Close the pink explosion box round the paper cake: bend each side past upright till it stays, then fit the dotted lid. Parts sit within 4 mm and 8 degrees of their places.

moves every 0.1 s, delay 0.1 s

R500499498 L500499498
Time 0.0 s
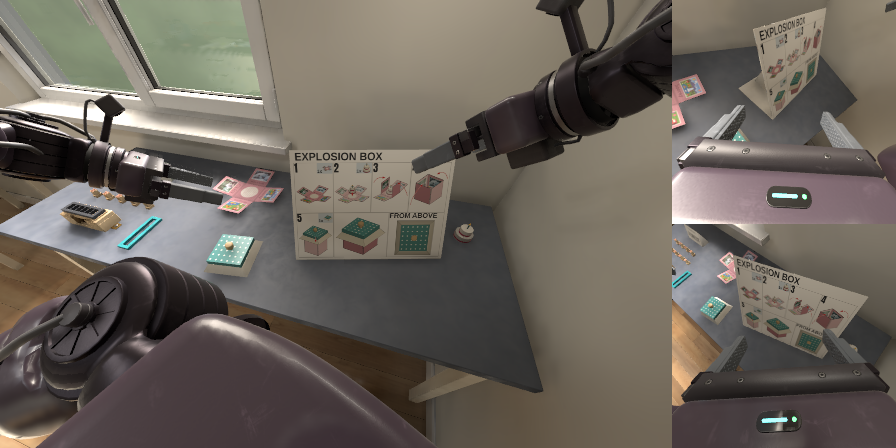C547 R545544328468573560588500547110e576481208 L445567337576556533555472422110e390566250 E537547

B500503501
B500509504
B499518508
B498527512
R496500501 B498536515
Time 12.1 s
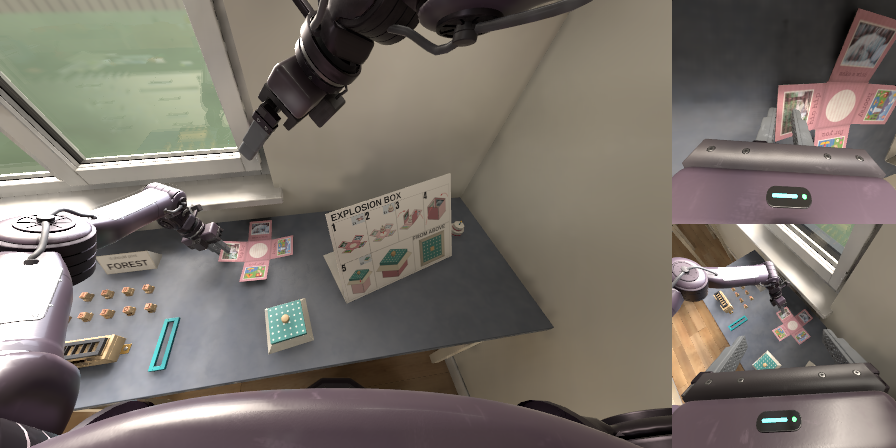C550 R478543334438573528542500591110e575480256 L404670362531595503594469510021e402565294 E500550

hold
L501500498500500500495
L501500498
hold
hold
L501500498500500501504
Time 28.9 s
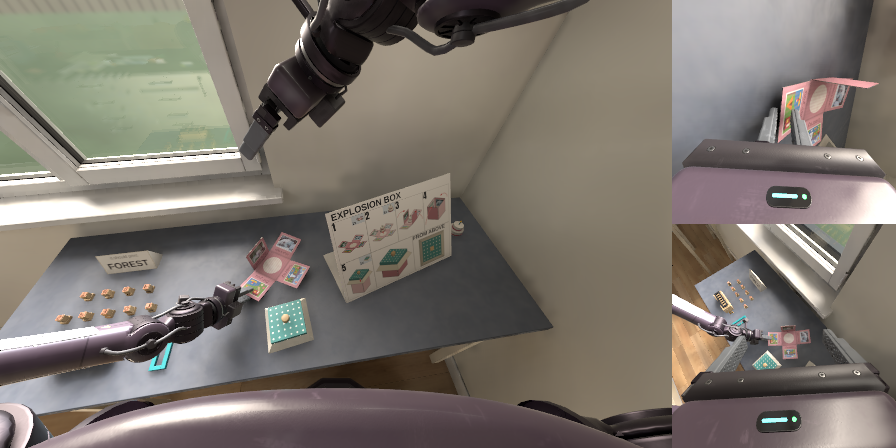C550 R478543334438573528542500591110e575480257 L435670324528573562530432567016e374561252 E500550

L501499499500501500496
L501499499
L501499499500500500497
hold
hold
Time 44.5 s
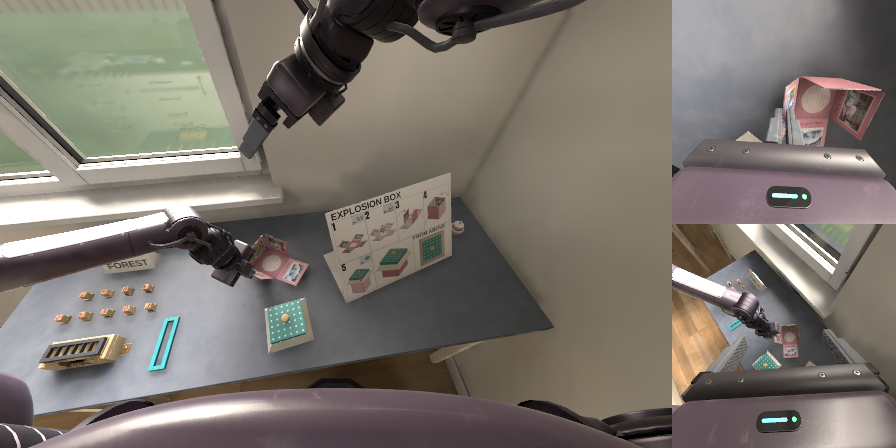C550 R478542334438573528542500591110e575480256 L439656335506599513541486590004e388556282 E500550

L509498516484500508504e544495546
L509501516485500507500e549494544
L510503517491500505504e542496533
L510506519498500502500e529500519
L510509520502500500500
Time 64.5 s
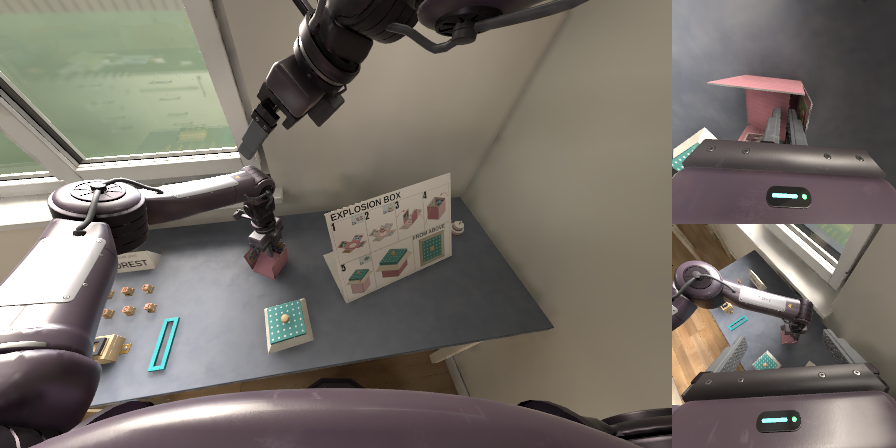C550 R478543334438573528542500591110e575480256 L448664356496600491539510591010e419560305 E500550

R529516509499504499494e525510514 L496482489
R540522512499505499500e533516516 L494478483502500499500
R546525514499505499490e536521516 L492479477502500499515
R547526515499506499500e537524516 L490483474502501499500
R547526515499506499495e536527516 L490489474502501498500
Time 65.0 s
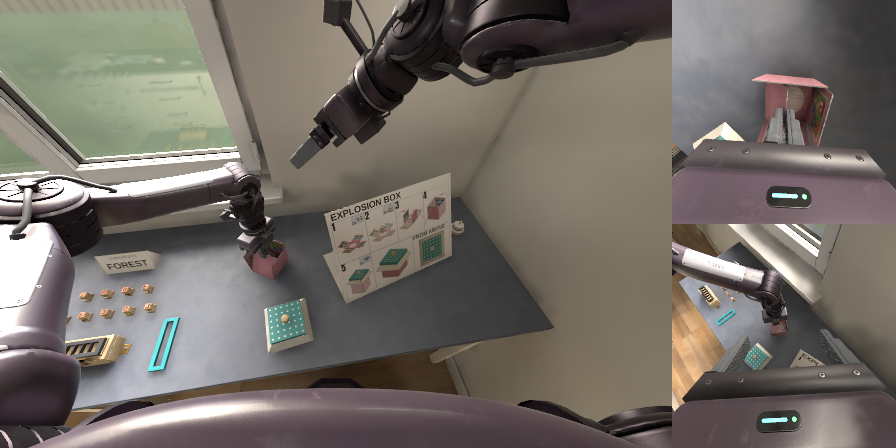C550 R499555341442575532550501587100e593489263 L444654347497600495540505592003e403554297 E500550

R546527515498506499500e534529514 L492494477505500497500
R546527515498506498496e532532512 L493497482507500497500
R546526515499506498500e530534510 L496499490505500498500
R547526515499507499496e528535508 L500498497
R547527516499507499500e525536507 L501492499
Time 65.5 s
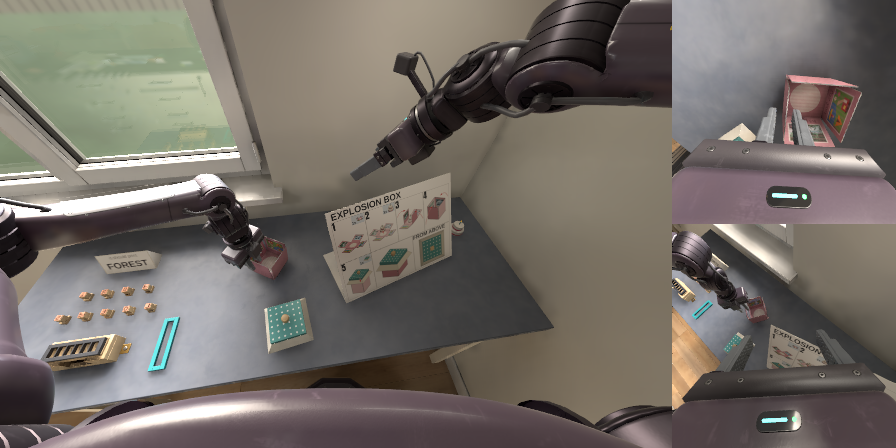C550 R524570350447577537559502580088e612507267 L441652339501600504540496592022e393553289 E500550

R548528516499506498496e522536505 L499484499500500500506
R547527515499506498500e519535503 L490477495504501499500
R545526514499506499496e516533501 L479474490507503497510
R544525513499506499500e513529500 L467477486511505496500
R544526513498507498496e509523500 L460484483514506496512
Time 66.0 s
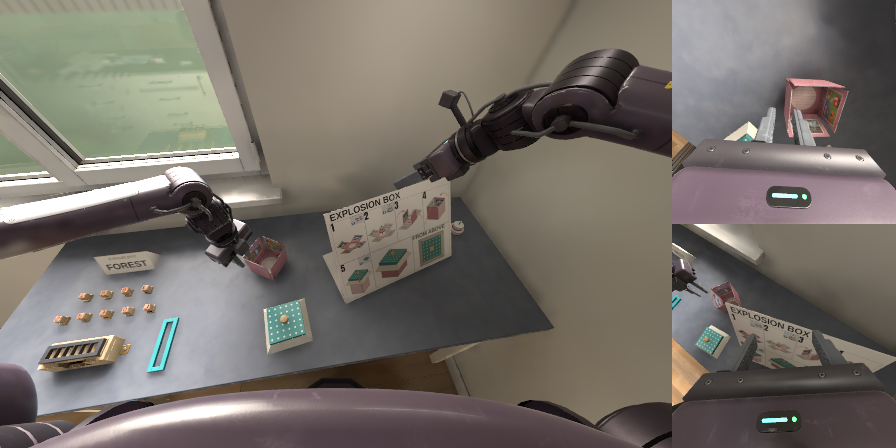C550 R550585359453579540568503573080e623526266 L432641336505599514544485589032e381549274 E500550

R545527513498507498500 L456491482515507495500
R546528513499506499497e506517498 L454495482516508495504
R546529513499507499500e505516499 L453497481516507495500
R546530512498509498497 L454497481516507495504
R547530511498510498500 L454496481517508495500
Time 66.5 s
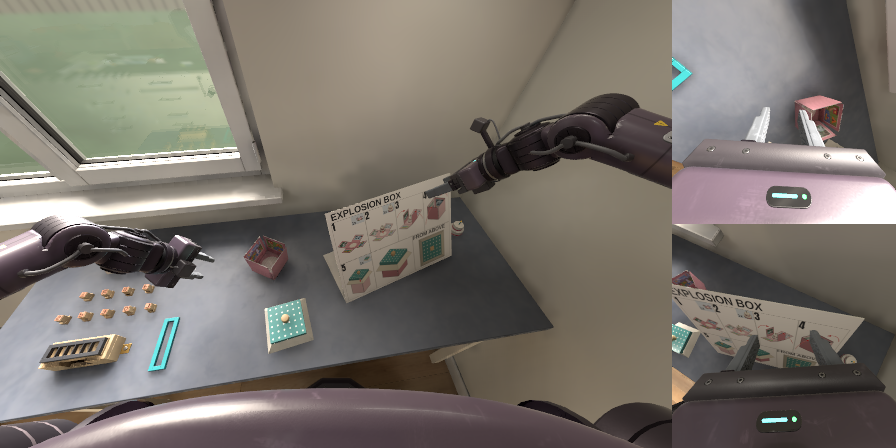C550 R575601367461582543578504563070e627535266 L407638327518590541552456573044e372552231 E500550

R547530511498511498497 L454495481517508495504e511504441
R547531510498511498500e500513505 L454495480516507495500e512504453
R545531509498511498497 L457496481515507495500e511502467
R546532508498511497500 L465497485512506496500e509501480
R545532508498511497497 L475497489509504497500
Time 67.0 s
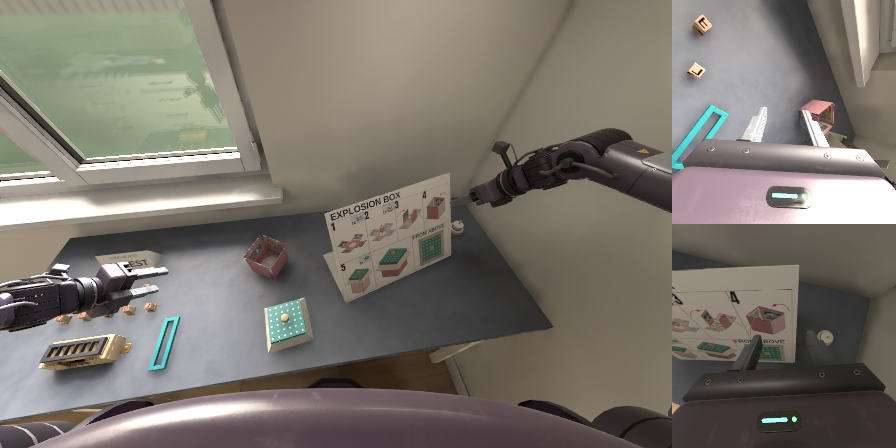C550 R601619373474585546589503546064e627541268 L384636318532573561555433550048e378554208 E500550

R545532508498511498500 L487498494505502499500
R545532508498511498497e495514513 L497499498502501500503
R541535509498511498500 L501499499500500500500
R533538510498510498500
R514538512499507498500
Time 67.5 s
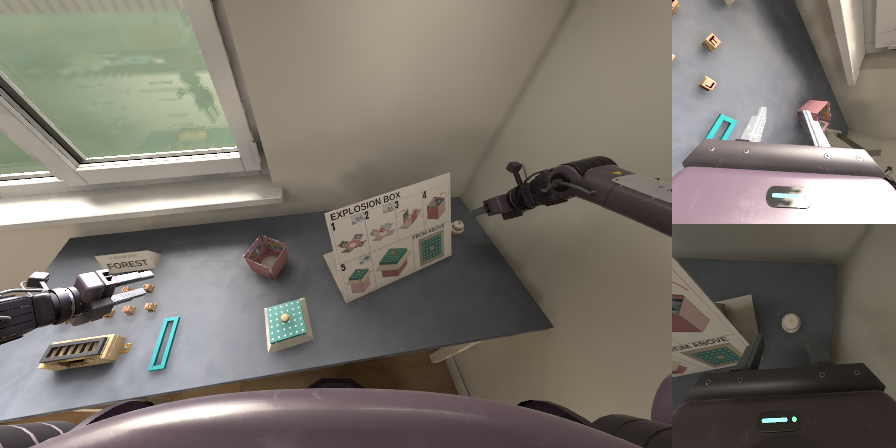C550 R623638378486588546596501527058e623548276 L380635316535569563555430546051e378554206 E500550

R497537513499504499500
R489532512500503499500
R488525509500502499500
R493514504
hold
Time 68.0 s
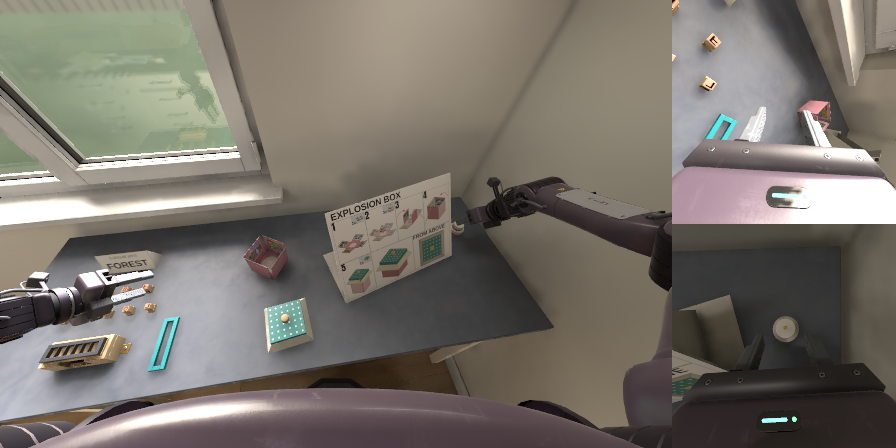C550 R620654384490589545598500522058e616556285 L381635316535569563555431546051e378554205 E500550

hold
hold
hold
hold
R499499499 L500500500
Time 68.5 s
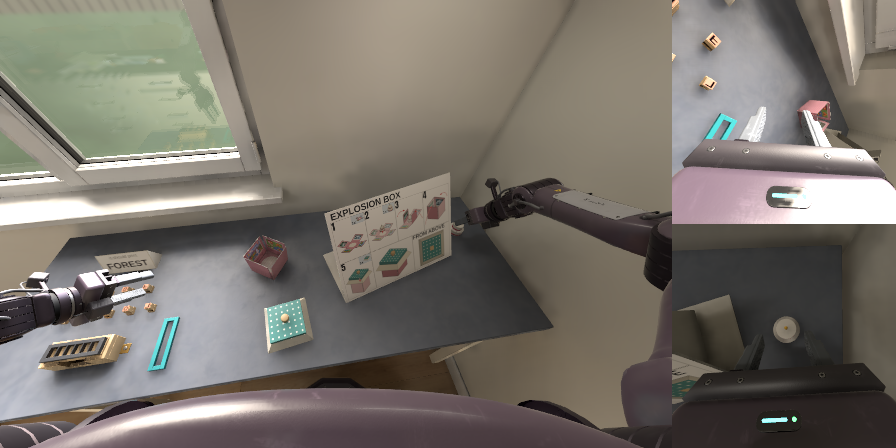C550 R620654384490588546598500522058e616556285 L381635316535569563555431546051e378554206 E500550

L499501500
R500498498
hold
hold
L501499499
R501505502500500500497
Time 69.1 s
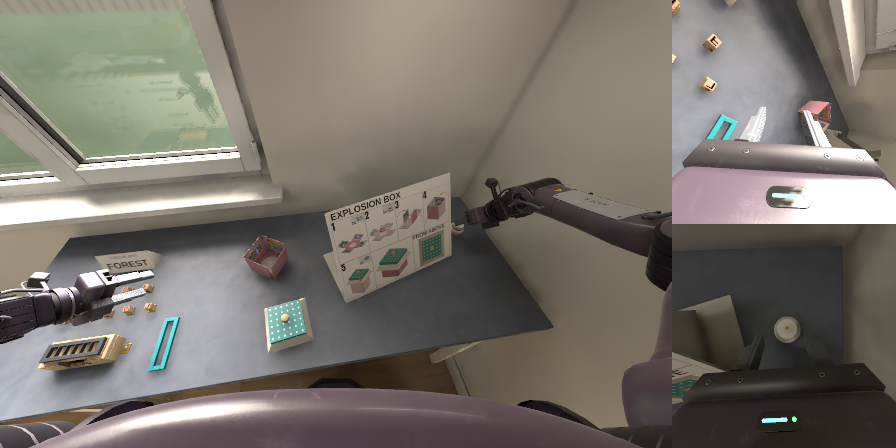C550 R620654384490588546598500522058e616556285 L380636316535569563555431546051e378554206 E500550

R502516506
R501521508
R500519507
R500514506501501500497
R500512504
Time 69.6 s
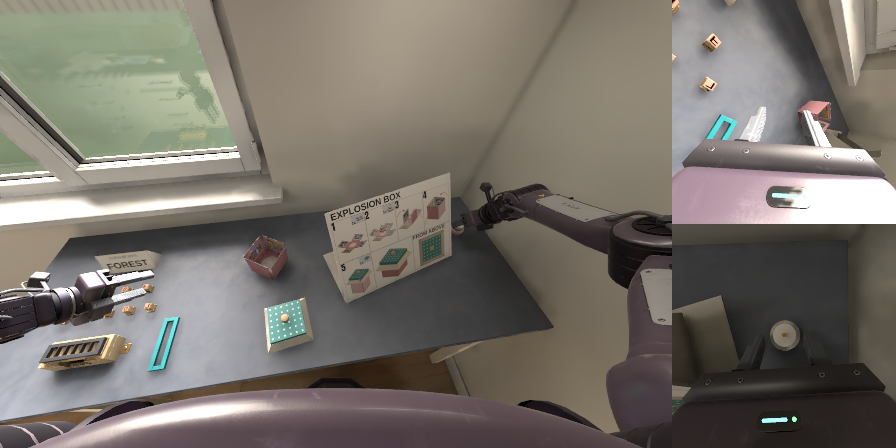C550 R621663387490589545598500522052e609564291 L380636316534570563555431546051e378554206 E500550

R499508502500500500497
R500504500
hold
hold
R500498498500500500497
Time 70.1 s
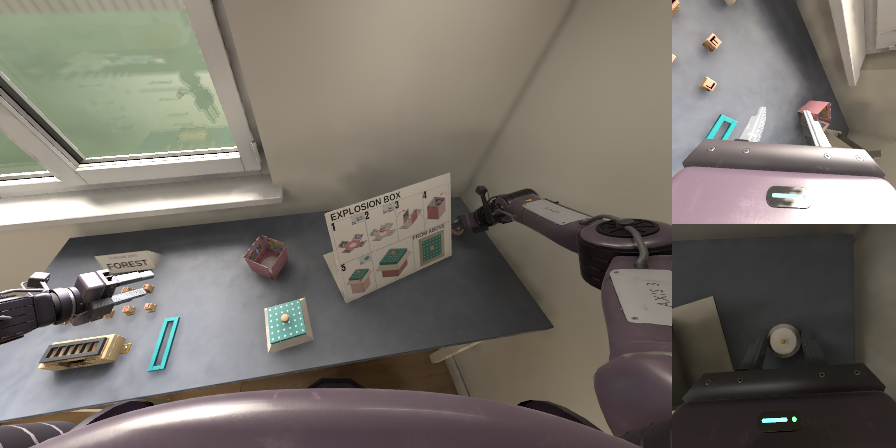C550 R620666389490589545598500521049e606567292 L380636316535569563555431546051e378554206 E500550

hold
R500499499500500500497
hold
R500499498501500500497
R500499498
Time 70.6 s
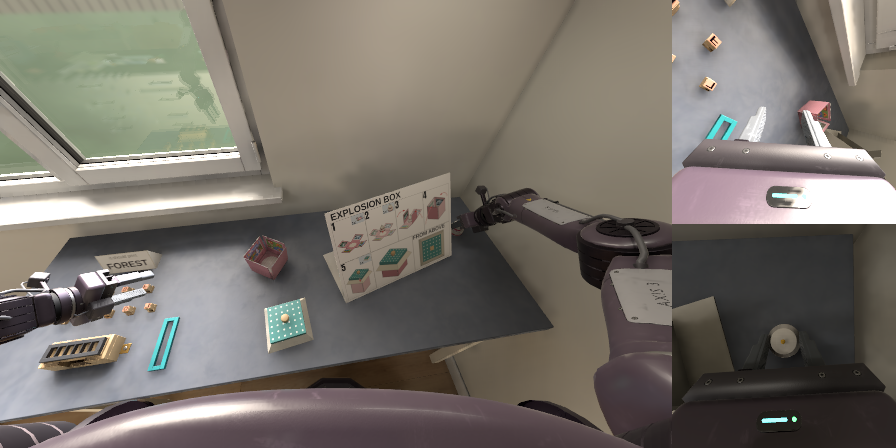C550 R620666389490589545598500521040e607566292 L380636316535569563555431546051e378554206 E500550

R501499499500500500497
hold
R500499498500500500497 L500499499
hold
R500499499500500500497
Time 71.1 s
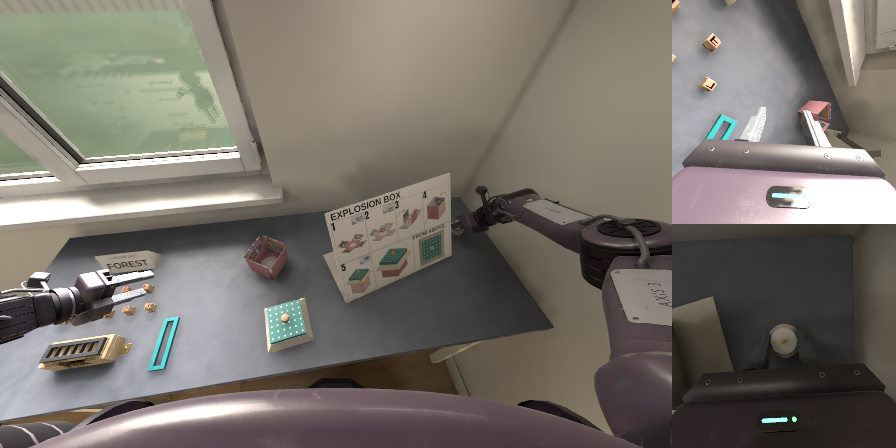C550 R620666389490588546598500521035e607566292 L380636316535569563555431546051e378554206 E500550

hold
hold
hold
R500499498500500500497
R500497497
R502485491
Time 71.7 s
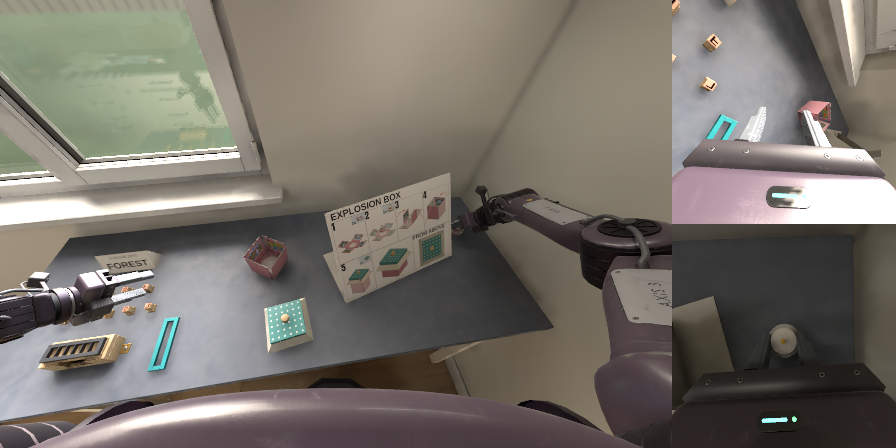C550 R620665388490589545598500521034e607566292 L380636316535569563555431546051e378554206 E500550

R504471484
R504465475
R502467468
R498475459500499501500
R494483451500498501500
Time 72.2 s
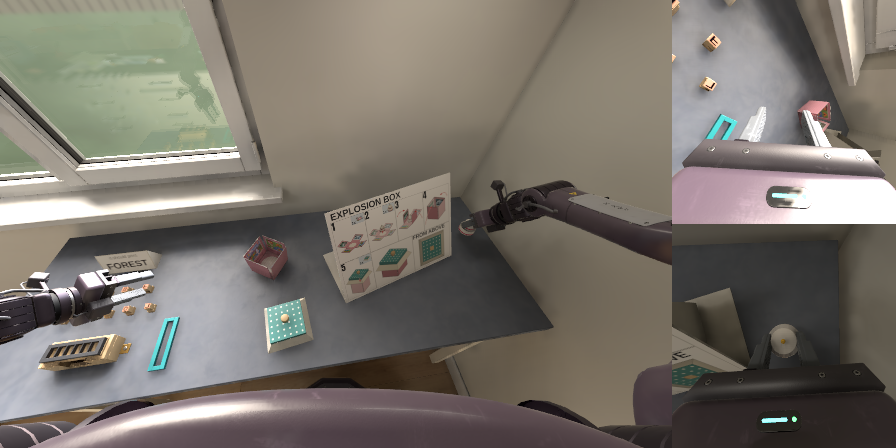C550 R621650374490588546598500522034e624553275 L380636316535569563555430546051e378554206 E500550

R490488447500497500500
R485489448500497500500
R476491452499497501500
R467493457499496501500
R459496463500492500500
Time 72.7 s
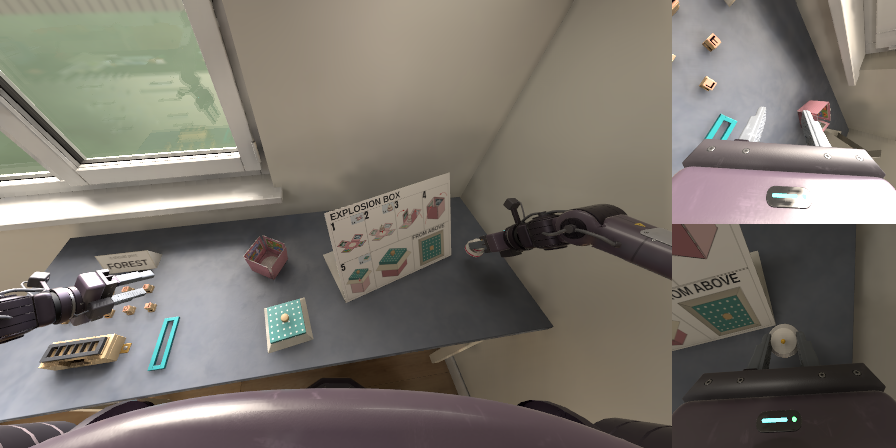C550 R610644348487588545596500527034e633551250 L380635317535569563555431546051e378554207 E500550

R454497469500489500500
R451498474500488500500
R449499477500489500500
R448500480499490501500
R448500481499490501500e499497516
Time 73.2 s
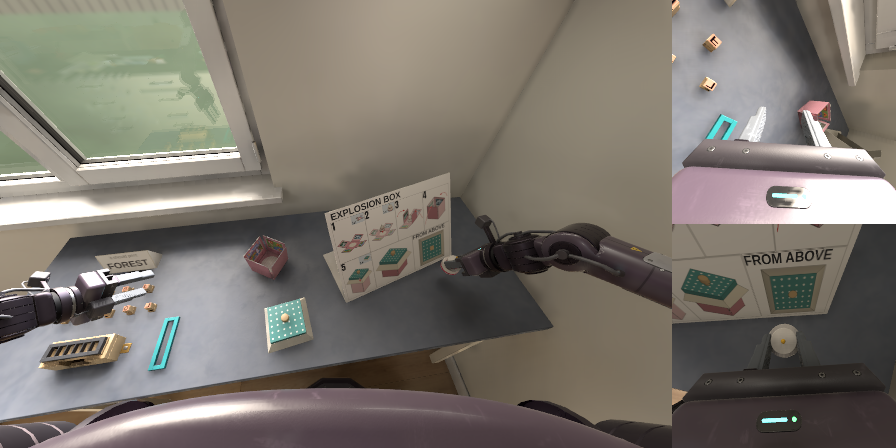C550 R583643334479588542589500546034e634552246 L380636317535569563555431546051e378554207 E500550

R448500482500489500500e497496521
R447499482500490500500e495497525
R447499481500490501500e493496529
R448500481500490501500e491498531
R448499482500490500500e488500537
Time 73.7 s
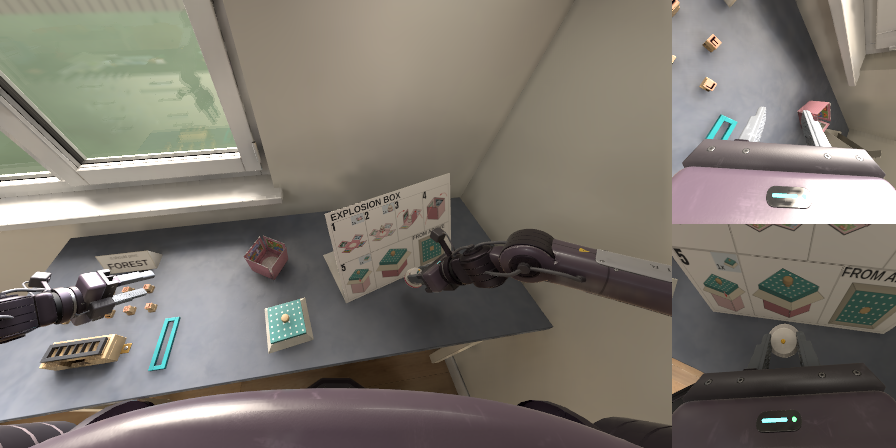C550 R554643325471588537578500563034e631550260 L380636317535569563555431546051e378554207 E500550

R448500481500490500500e482500540
R449499481500490500500e480499543
R449499481500490500500e475501544
R448499481500490501500e469502543
R448500481500490501500e464503543
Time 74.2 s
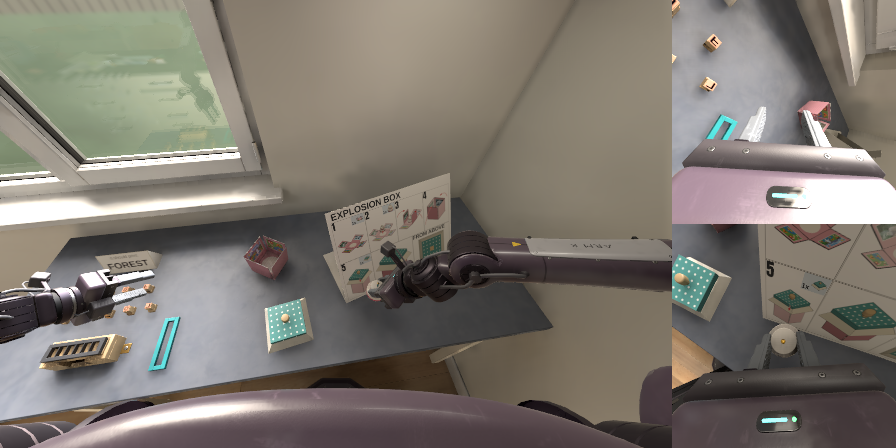C550 R525644315464588530565500576034e618551283 L380636316534569563555431546051e378554207 E500550

R448499483500490500500
R448499485500490500500
R447499491500489501500
R447499497500489501500
R448498505500491500500e449501525
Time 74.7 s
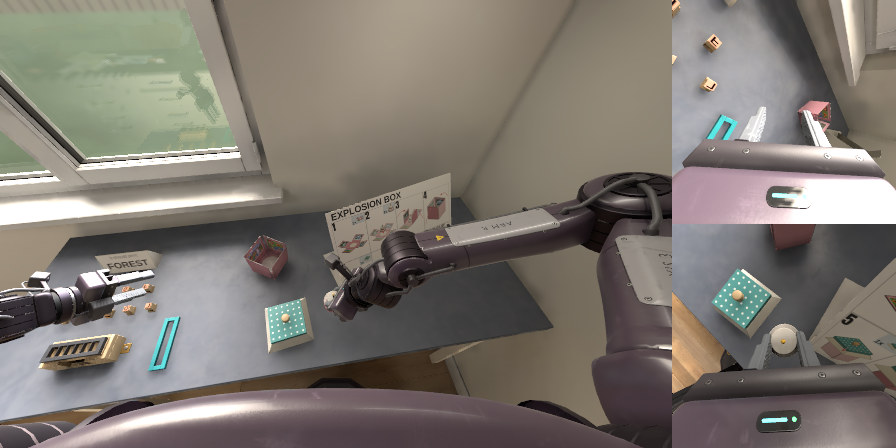C550 R495643309459588522548500588034e593554304 L381636316535569563555431546051e379554206 E500550

R449497513500494500500
R452496522500496500500
R457497528
R462497534501499501500
R465497538501498501500
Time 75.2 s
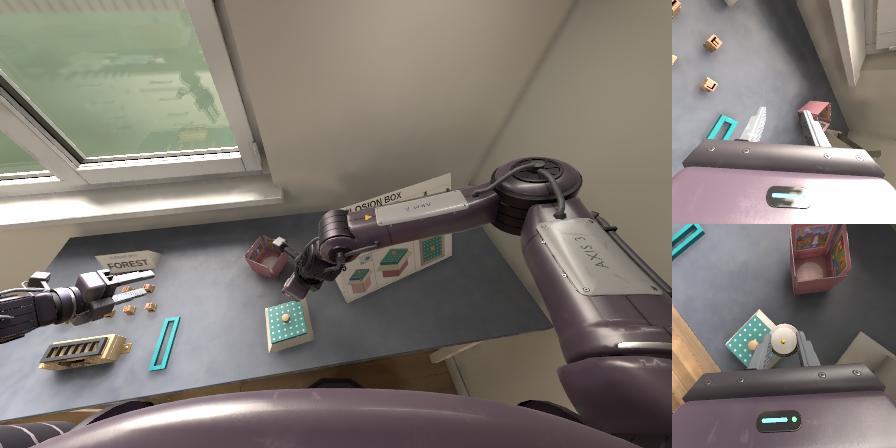C550 R469642322458589519542500591034e570555311 L381636316535569563555431546051e379554206 E500550

R466496540
R466496540
R467496539500499500500
R469497537
R476497530501499501500
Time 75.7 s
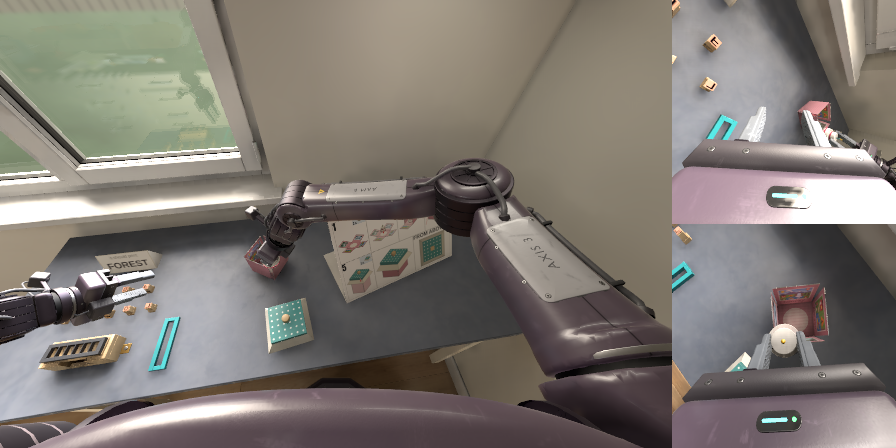C550 R450641344457589518540501592034e548555310 L381636316535569563555431546051e379554206 E500550

R484498522
R494498511
hold
R502499499
hold
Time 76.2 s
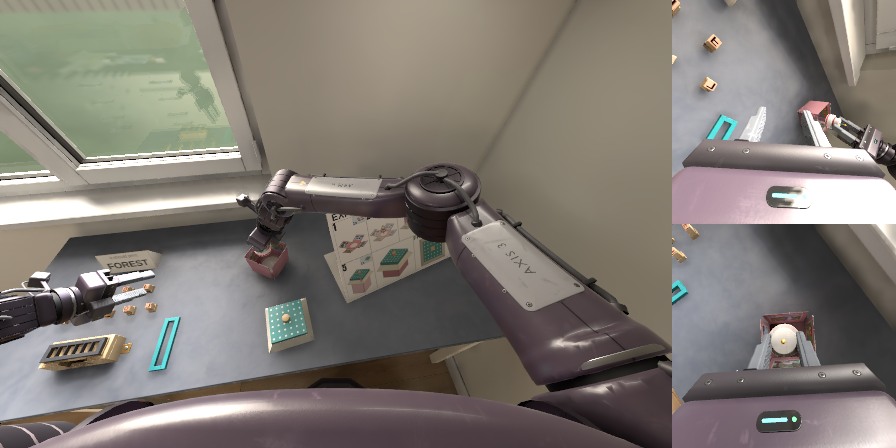C550 R446641350457588518539500592034e542556309 L381636316535569563555431546051e379554206 E500550

R501502499
R501512501
R502524502500501500500
R503532501
R503535500
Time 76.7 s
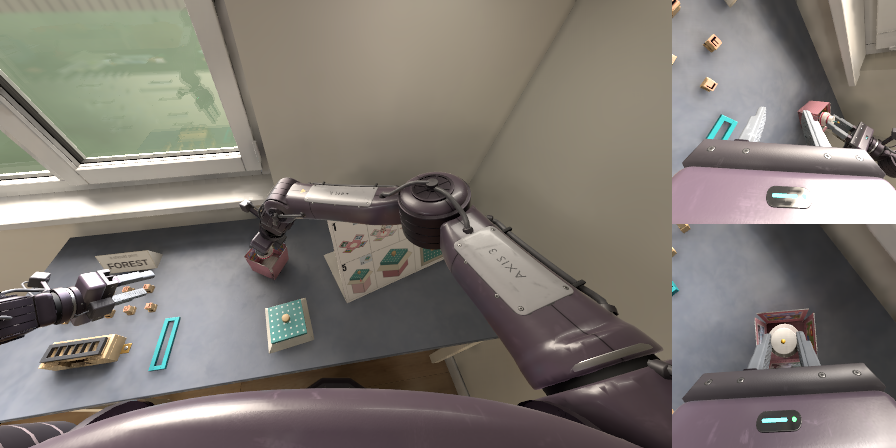C550 R446651351457588518540500592034e539562308 L381636316535569563555431546051e379554206 E500550

R501531499
R501525499
R502519499
R502514498
R501507498
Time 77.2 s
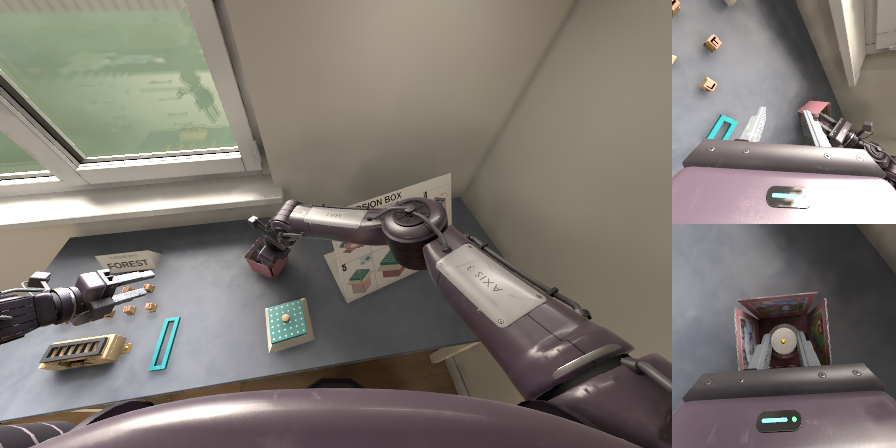C550 R446664352457588518540500592034e536570304 L381636316535569563555431546051e379554206 E500550

R501501499
hold
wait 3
R502498498
hold
R502499498
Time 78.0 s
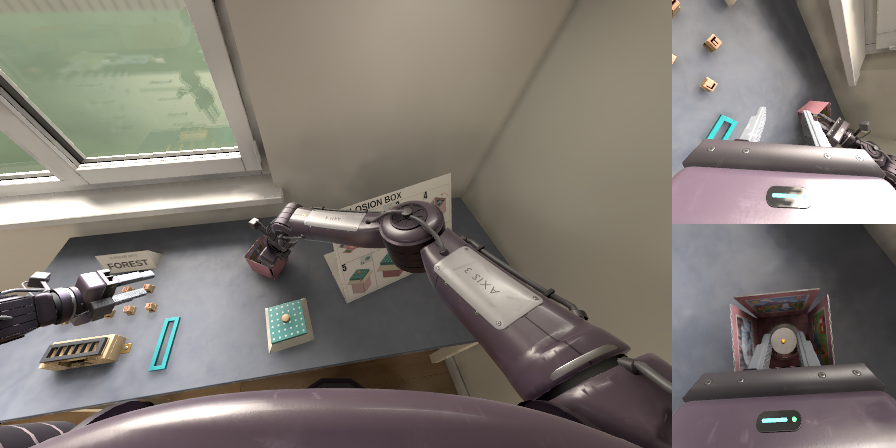C550 R446665352457588519540500592034e536570304 L381636316535569563555431546051e379554206 E500550

hold
hold
hold
R501500497
R501502497500500500513
hold
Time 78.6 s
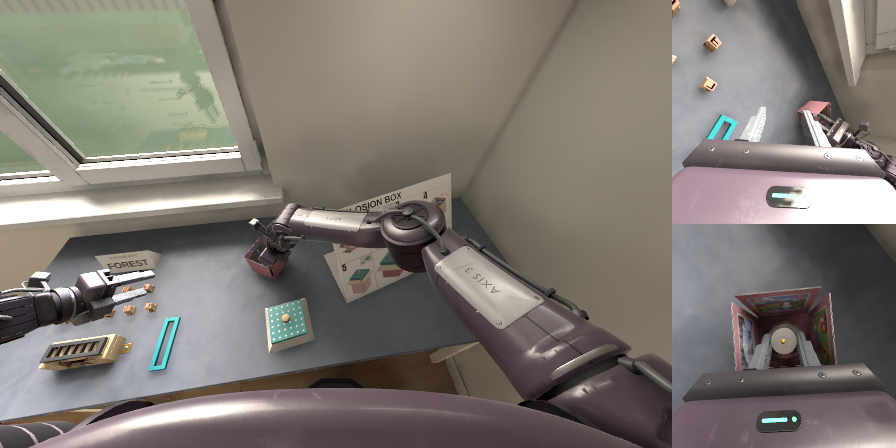C550 R446665351457588518540500592034e535570304 L381636316535569563555431546051e379554206 E500550

hold
hold
R501499498
hold
R501496498
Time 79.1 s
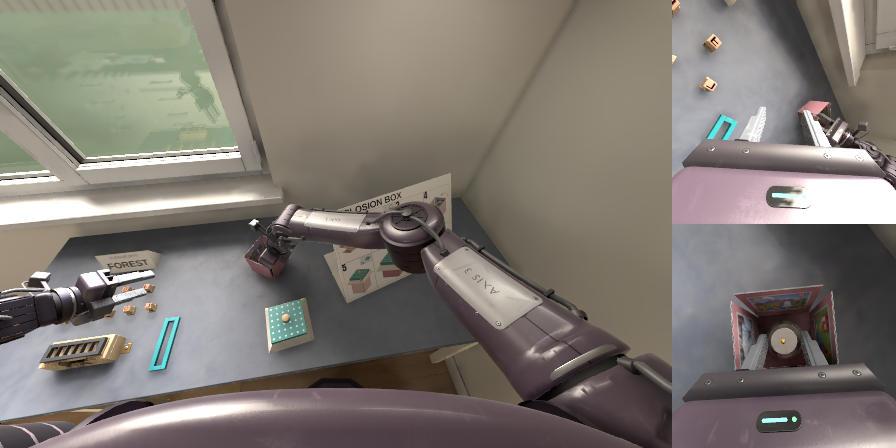C550 R446666351457588518540500592047e535570304 L381636316535569563555431546051e379554206 E500550

R502482499
R502466499
R502456499
R503454496500499500500
R512463484501496502500
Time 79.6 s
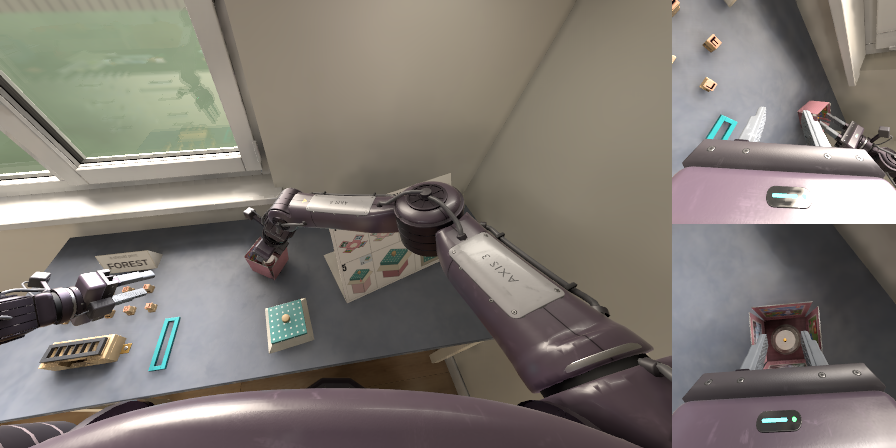C550 R446648350457588519540500592047e541560308 L381636316535569563555430546051e379554206 E500550

R522475470501493505500
R529486461501492507500e553493506
R532492457501491508503e551496502
R532496455501490508500
R531496455501490507500
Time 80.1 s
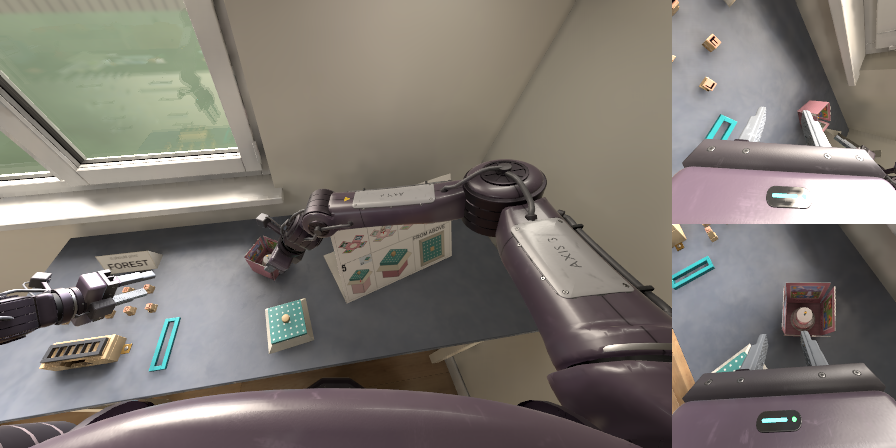C550 R461640330444582513525501597047e569556311 L381636316535569563555431546051e379554206 E500550

R530495456501491507500
R530496456501492507500
R531497455501492507500
R529500457501491507500
R516513466501492505500
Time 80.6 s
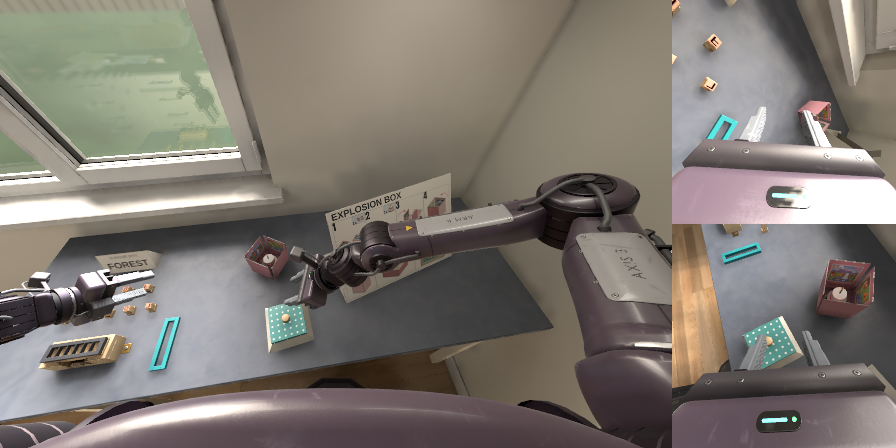C550 R477639307432573505509501600050e594558303 L381636316535569563555430546051e379554206 E500550

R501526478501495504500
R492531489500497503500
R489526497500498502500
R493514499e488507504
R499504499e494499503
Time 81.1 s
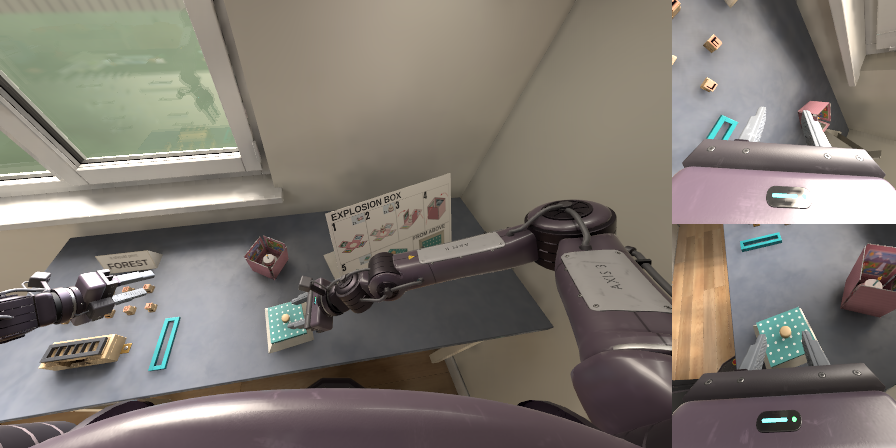C550 R474651301429570502503500600050e591567303 L381636316535569563555430546051e379554206 E500550

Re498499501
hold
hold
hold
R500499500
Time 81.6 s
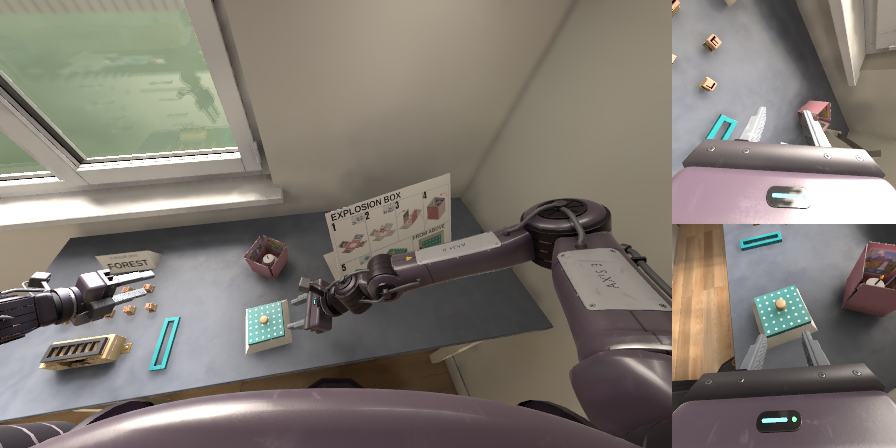C550 R474652301429570502503500600050e591567303 L381636316535569563555431546051e379554206 E500550

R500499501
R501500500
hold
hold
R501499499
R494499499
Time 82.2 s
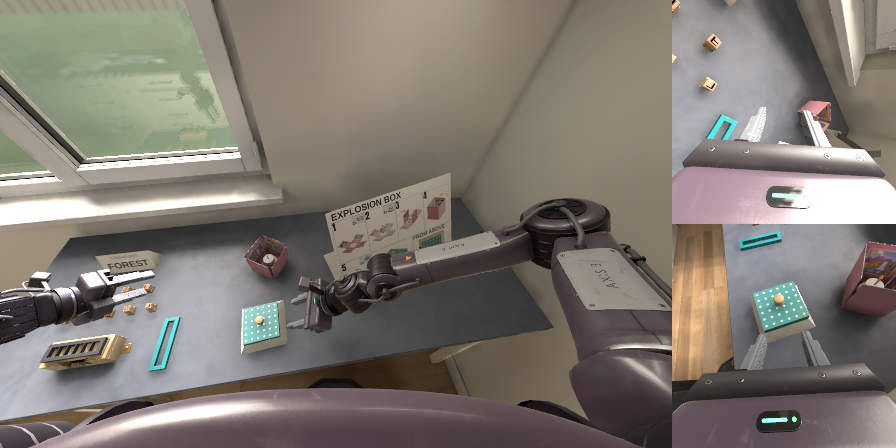C550 R474652301429570502503500600050e591567303 L381636316535569563555431546051e379554206 E500550

R483499498
R474499496
R469499496
R471499497
R477499497
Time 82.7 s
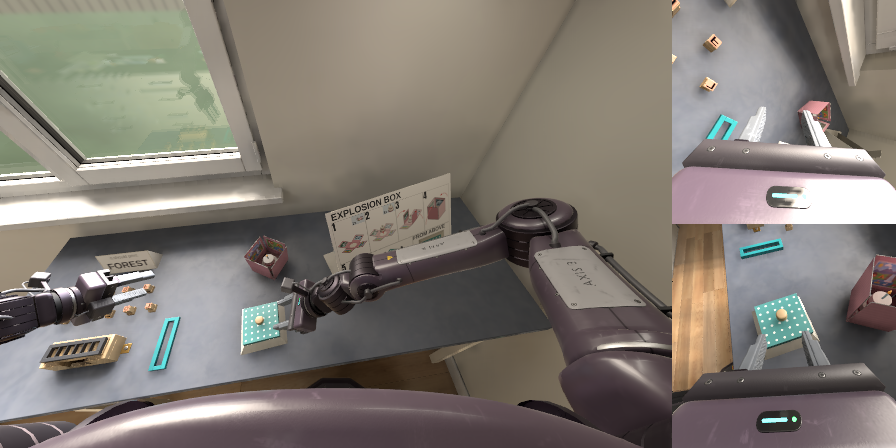C550 R462652300429570502503500600050e578570306 L381636316535569563555431546051e379554206 E500550

R486498498
R496499498
hold
hold
hold
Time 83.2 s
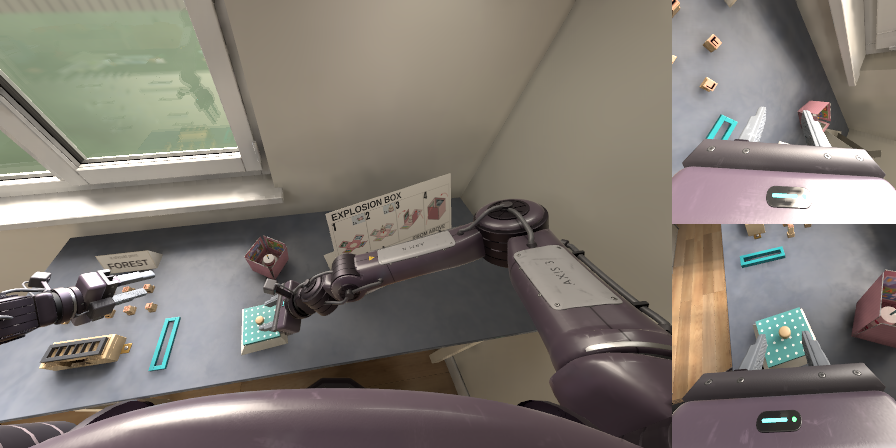C550 R456651300429570502503500600050e575571307 L381636316535569563555431546051e379554206 E500550

hold
R494508499500500500493
R488516499
R488516499
R491513500
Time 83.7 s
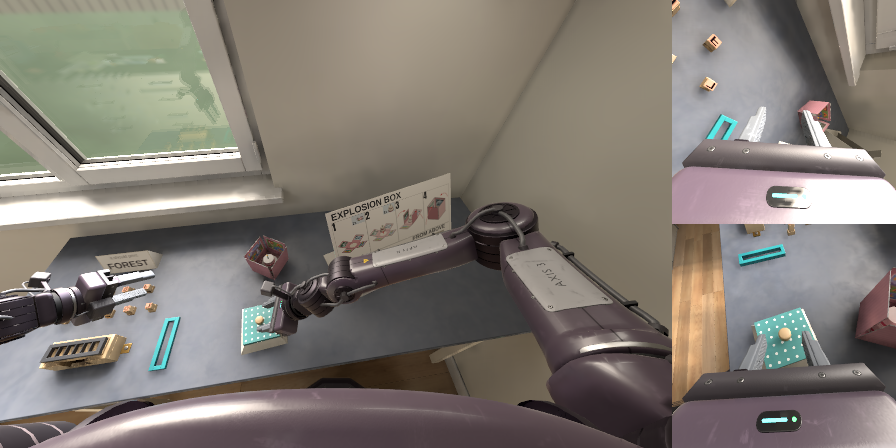C550 R453656300429570502503500600044e570575307 L381636316535569563555431546051e379554206 E500550

R493510500500500500493
R494508499
R497504499501500500497
hold
hold
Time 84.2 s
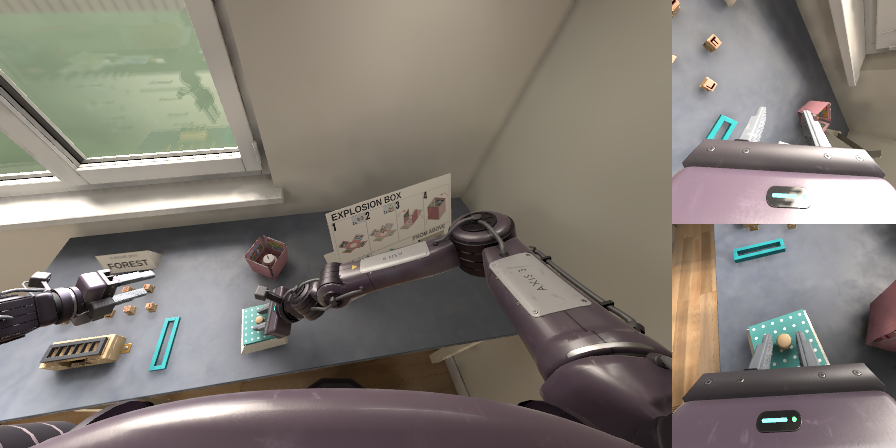C550 R449661300429570502503500600033e567577306 L381636316535569563555431546051e379554206 E500550

R501500499500500500493
hold
R501499499500500500493
hold
R501499499500500500493
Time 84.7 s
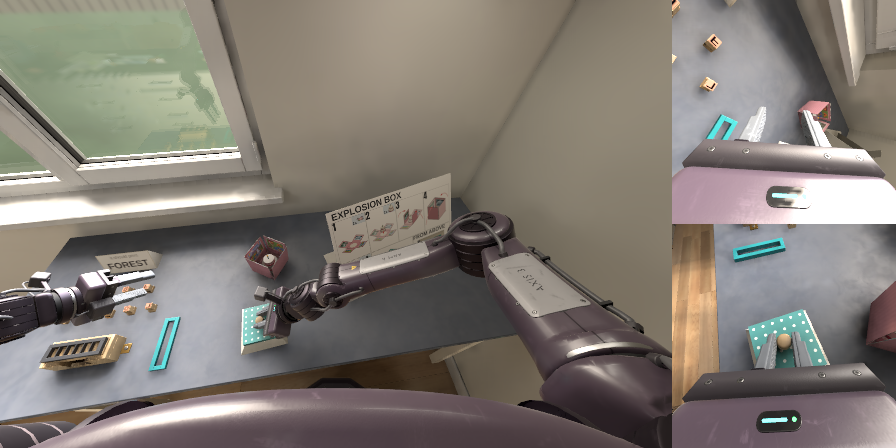C550 R449661300429570502503500600021e567577306 L381636316535569563555431546051e379554206 E500550

hold
R501499499500500500493
R501499499500500500504
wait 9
R502499499
hold
hold
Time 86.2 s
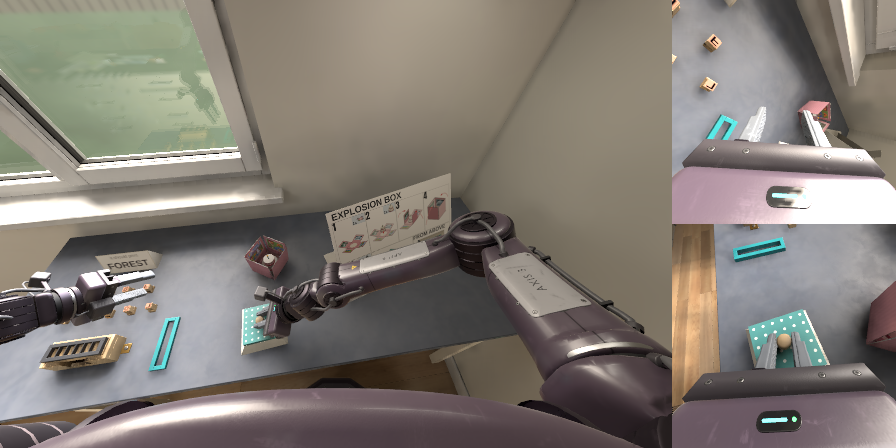C550 R450661300429571502503500600020e567577306 L381636316535569563555431546051e379554206 E500550

hold
R501483501500503501500
R500466504500506501500
R500456507500507500500
R501453510500508499500
R500457519500511500500
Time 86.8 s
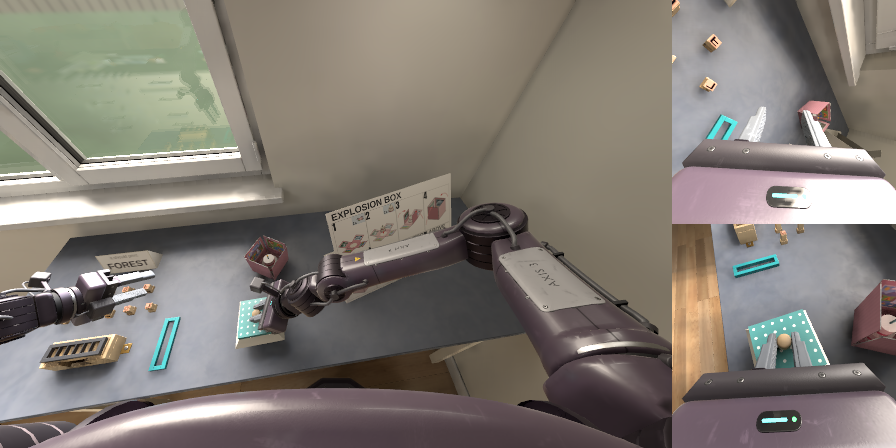C550 R449643304430570509513500599020e570570308 L381636316535569563555430546051e379554206 E500550

R498466530500513500500
R497481542500515500500
R497494550500516500500
R497500552501516500500
R498501552501516500500e485498502
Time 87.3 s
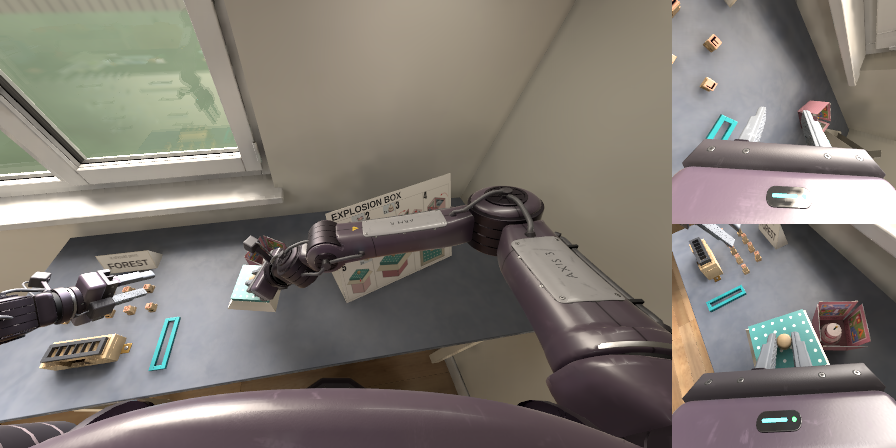C550 R448634324434571526537500593020e567566309 L381636316535569563555431546051e379554206 E500550

R498500551500516500500e482501501
R498499548500514500500e482503500
R499500538501512500500e484502500
R500500527501509501500
R501499514
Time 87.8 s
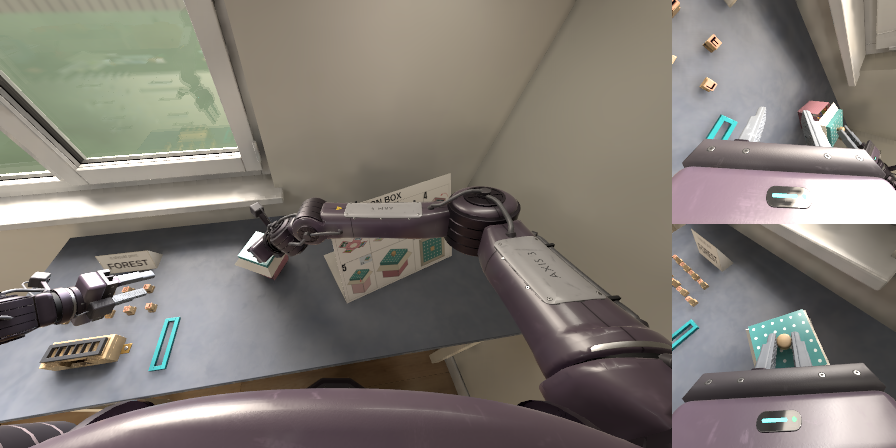C550 R447635349443571543560500580020e560567309 L381636316535569563555431546051e379554206 E500550

R501498503500501500500
hold
hold
R501506499
R500513500
